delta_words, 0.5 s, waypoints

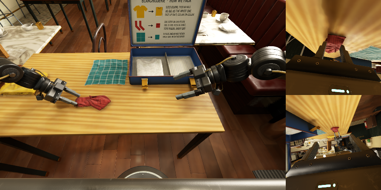R 149 391 350, -85 53 6, -7 0 -100, 100. L -353 521 378, 67 74 0, -1 1 100, 44. Base. Head 0 52. Camera 558, 0 79 61, 100 0 0

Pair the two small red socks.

R right 0 L right 3 down 13 tipaway 0 close 2 B500500500
